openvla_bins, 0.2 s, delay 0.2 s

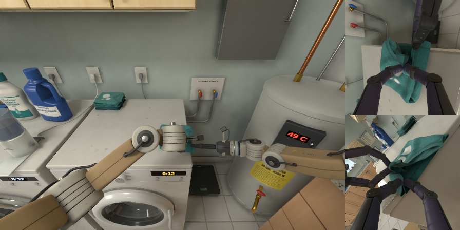R 100 138 619, -92 3 40, 39 21 89, 1, tips 0 -8 147, 0 9 147. L 42 109 606, 17 19 97, 10 97 -21, 0, tips 0 10 144, 0 -6 144. Base. Head -3 36. Camera 493, 0 -81 -59

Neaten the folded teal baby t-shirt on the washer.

128 125 128 128 128 128 0 128 128 128 128 128 128 128 127 127 128 128 128 0 128 128 128 128 128 128 128 128 128 128 128
